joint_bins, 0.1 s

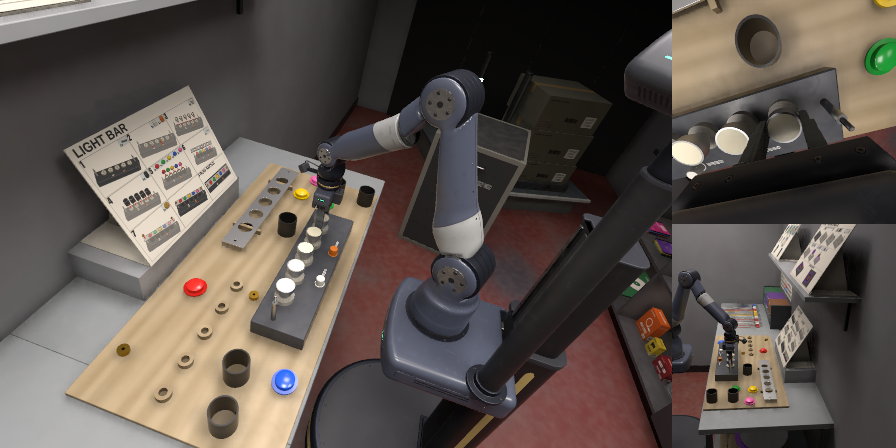R joints 24 31 97 0 51 -24, 431 -168 102, 0 0 -100, 0 -100 0, 44. Torso joints 537. Base. Camera 266 674 795, 11 -77 -63, -95 -28 17

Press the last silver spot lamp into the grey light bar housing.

128 128 128 128 128 128 69 128 128 128 128
